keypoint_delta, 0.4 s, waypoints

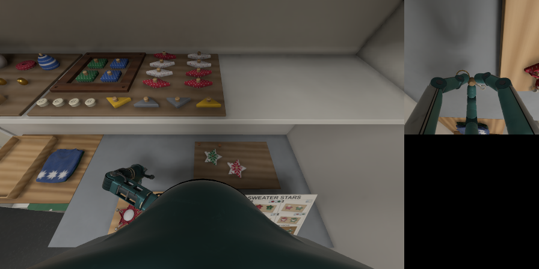R -370 800 242, -19 97 13, -64 -2 -77, 13, tips 0 -15 152, 13 7 152, -13 8 152. Base. Camera 877, 0 83 56, 100 0 0

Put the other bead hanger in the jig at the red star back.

R460510411521502485559507497t500504498i494497497m506497497 B500500500
